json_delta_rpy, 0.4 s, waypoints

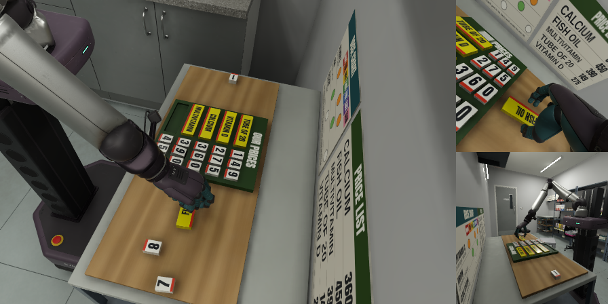R 520 -189 47, 0 0 -100, 100 9 0, 47, tips 15 16 124, 24 78 126, 6 78 125, -10 40 66, -21 39 60. Base. Camera 642 -515 682, -8 61 -79, 97 22 7

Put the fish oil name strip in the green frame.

{"arm": {"position": {"x": 0.0, "y": -0.3, "z": -16.3}, "rotation": {"roll": 0.0, "pitch": -0.1, "yaw": 0.0}, "grip": 0.30, "thumb": {"thumb_x": 0.0, "thumb_y": 5.8, "thumb_z": 0.1}, "index": {"index_x": 0.1, "index_y": -7.1, "index_z": 0.1}, "middle": {"middle_x": 0.0, "middle_y": -6.9, "middle_z": 0.1}, "ring": {"ring_x": 0.0, "ring_y": 0.0, "ring_z": 0.1}, "little": {"little_x": 0.6, "little_y": 0.1, "little_z": -0.7}}, "base": {"forward": 0.0, "left": -0.1, "turn_left": 0.0}}
